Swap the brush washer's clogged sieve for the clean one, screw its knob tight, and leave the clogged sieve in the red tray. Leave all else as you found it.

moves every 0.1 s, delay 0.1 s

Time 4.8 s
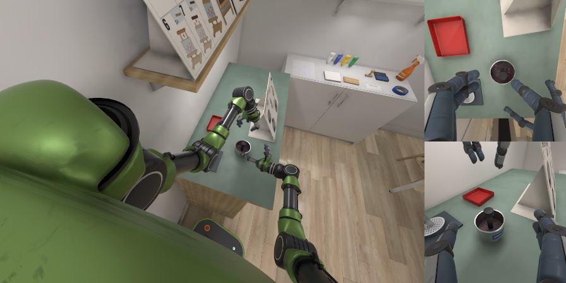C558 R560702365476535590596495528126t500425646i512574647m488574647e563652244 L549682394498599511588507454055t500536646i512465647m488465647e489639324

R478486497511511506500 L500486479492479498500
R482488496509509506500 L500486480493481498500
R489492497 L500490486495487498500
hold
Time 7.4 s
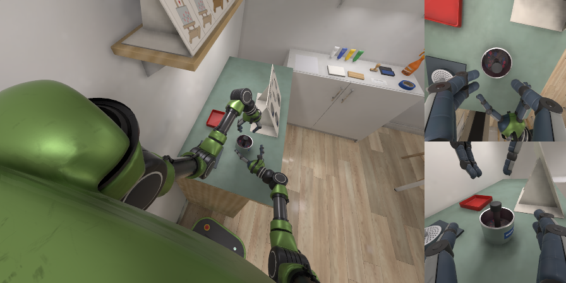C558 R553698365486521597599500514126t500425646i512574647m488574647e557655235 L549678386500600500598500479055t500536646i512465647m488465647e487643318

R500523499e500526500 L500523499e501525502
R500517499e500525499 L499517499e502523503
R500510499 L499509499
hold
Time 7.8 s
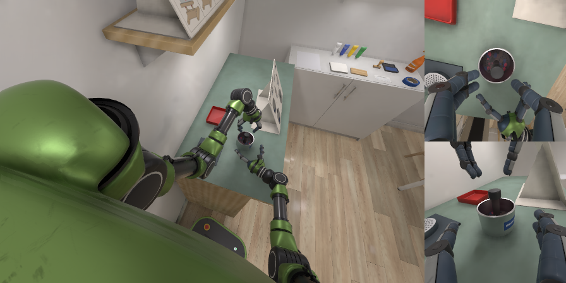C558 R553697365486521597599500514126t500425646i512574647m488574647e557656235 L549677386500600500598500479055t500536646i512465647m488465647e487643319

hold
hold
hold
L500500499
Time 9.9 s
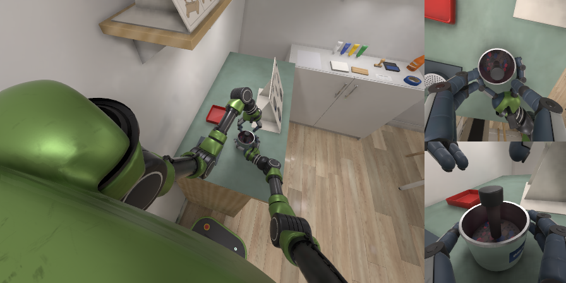C558 R551701384487521597599500514108t500437646i512562646m488562646e560646259 L549676386500600500598500479055t500536646i512465647m488465647e487643319

R500500498t500506500i500499500m500499500 L498522500
R500501498t500506501i500496501m500496501 L499522500
R500502498t500516502i500489502m500488502 L500518499
R500503499t500526501i500479501m500479501 L500513499
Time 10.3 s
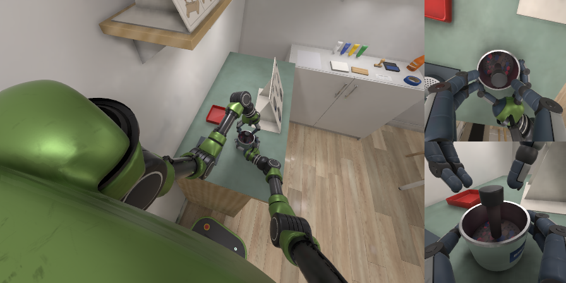C558 R550701384487521597599500514099t500442645i512558647m488558647e560646259 L549684386499600500598501479055t500536646i512465647m488465647e486644318

L500507499
Rt500527499i500478500m500478500 L500504499
Ri500479500
hold
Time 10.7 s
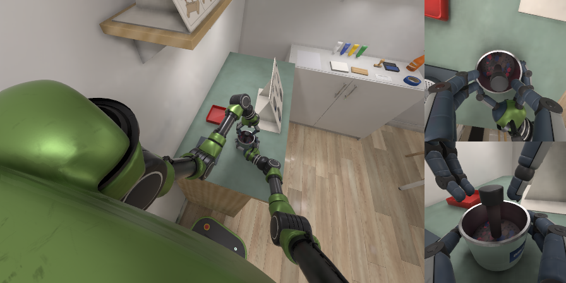C557 R551702385486520597599500514097t500443646i512556647m488557647e561646260 L549686387499600500598501479055t500536646i512465647m488465647e486644318

L500499499
hold
hold
hold
L501499500
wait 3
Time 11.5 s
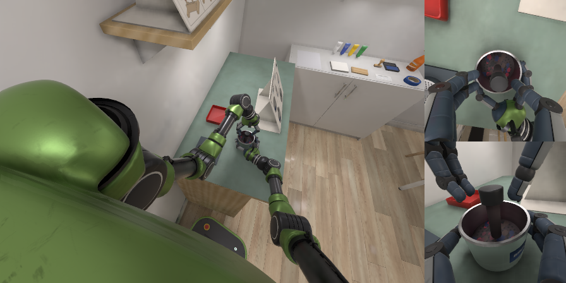C557 R551702385487520597599500514096t500443645i512556647m488556647e561646260 L549686387499600500598501479055t500536646i512465647m488465647e486644318

R500503498 L497500504
R500504498 L493499509
L487499517
L482499521
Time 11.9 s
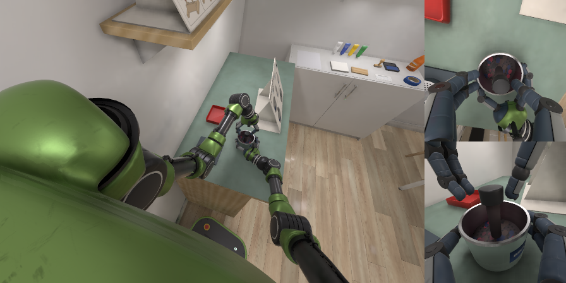C557 R551702385487520597599500514096t500443645i512556647m488556647e561646261 L548686389499600500598501479055t500536646i512465647m488465647e486644319

L474499515
L468500504
L471500486t500496500
L480500472
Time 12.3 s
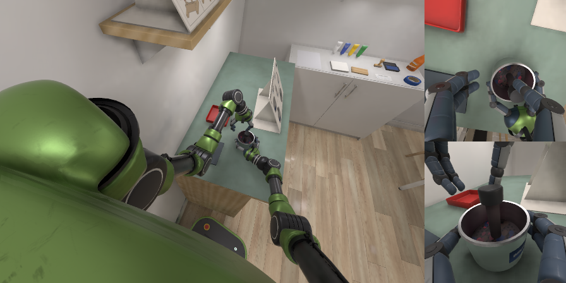C558 R550702385486520597599500514097t500442645i512555647m488556647e560646260 L539686393500600501598500480057t500539646i512465647m488465647e483643321

L498500465499501500500t500498500
L516500469t500502500
L529500483t500504500
L533500498t500507500
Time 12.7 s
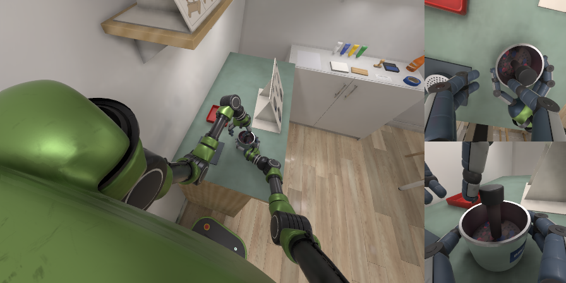C557 R551702385487520597599500514096t500443645i512556647m488557646e561645261 L539686384500600500598500479048t500529645i512465647m488465647e481648314

R500504498 L527500516t500509501
L516499527t500509501
L499499531
L483498526
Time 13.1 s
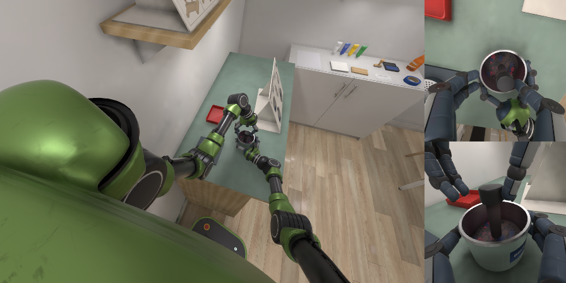C557 R551702385486520597599500514097t500443645i512556647m488557646e561645262 L546686389499600499598500479059t500540646i512465647m488465647e485644318

L472499512t500498500
L468499496t500496500
R500504497 L475500479t500494500
L487500466t500494500
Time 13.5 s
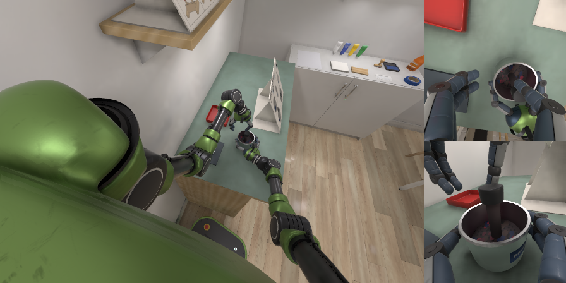C558 R551702384486520597599500514097t500443645i512556646m488557646e561646260 L538686393500600500598500480059t500541646i512465647m488465647e483643321

L506501465t500497500
L522501473
L531501490t500503500
L533500505t500507500
